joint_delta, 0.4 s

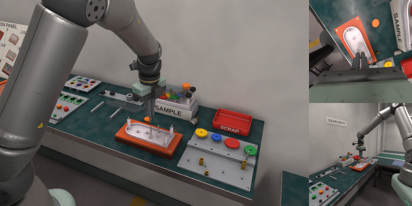R joints 83 27 43 111 -23 51 -63, 352 -347 119, 0 0 -100, 57 -82 1, 5. Torso joints 516. Base. Camera -342 -247 601, 83 -14 -54, -16 -99 0

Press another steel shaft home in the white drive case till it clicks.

R471520481521478464533495 B500500500
